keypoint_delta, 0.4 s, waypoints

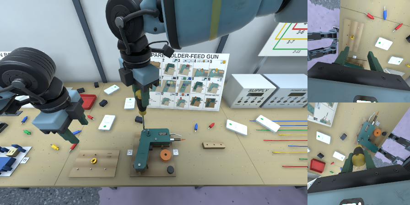R -38 248 263, 1 100 1, 63 0 -78, 31. L -236 322 196, 0 100 -1, 0 1 100, 57. Base. Head 0 45. Camera 498, 0 71 71, 100 0 0

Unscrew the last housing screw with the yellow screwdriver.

R500503500520499477481499524 L500500500 B500500500 E500499
